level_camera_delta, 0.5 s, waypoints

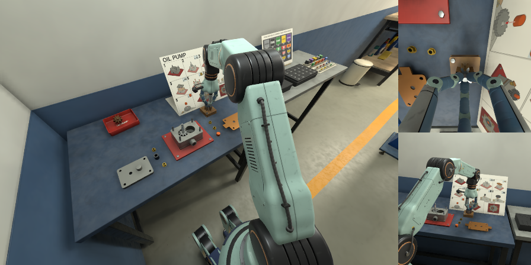R 53 494 636, -1 100 0, -6 0 100, 6, tips 0 -11 147, 10 7 147, -9 5 146. Camera 554, 0 76 65, 100 0 0

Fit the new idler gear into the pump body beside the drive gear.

R499478500500501500494t500508496i490492494m508495495
